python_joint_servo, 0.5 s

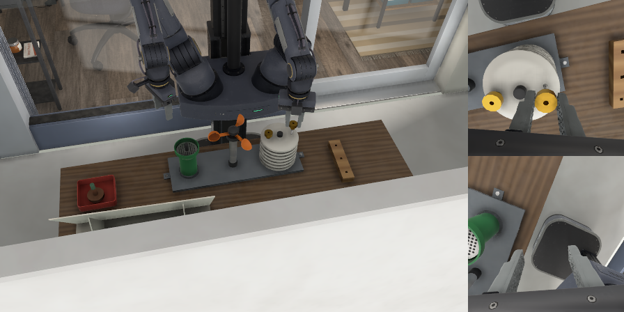R joints -10 -7 -13 120 -24 68 -113, 304 -290 172, 0 0 -100, -87 -49 0, 55. L joints -72 41 -74 103 21 65 159, 416 120 164, 1 0 -100, 26 97 0, 27. Torso joints 483. Base. Camera 1418 -252 1262, -63 11 -77, 16 99 1
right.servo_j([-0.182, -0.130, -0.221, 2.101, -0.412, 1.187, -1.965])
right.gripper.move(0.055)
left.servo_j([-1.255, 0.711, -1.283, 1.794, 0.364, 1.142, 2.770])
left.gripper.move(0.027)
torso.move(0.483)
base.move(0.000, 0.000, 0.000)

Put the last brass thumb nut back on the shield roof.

right.servo_j([-0.182, -0.131, -0.222, 2.102, -0.412, 1.186, -1.966])
left.servo_j([-1.248, 0.725, -1.281, 1.803, 0.383, 1.131, 2.796])
left.gripper.move(0.016)
